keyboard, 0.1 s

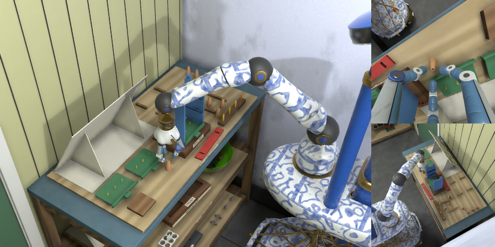R -63 1203 1169, 0 100 -1, -100 0 5, 30, tips 0 -23 146, 20 11 147, -20 12 147. Base. Camera 1290, 0 67 75, 100 0 0

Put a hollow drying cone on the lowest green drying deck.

> f4
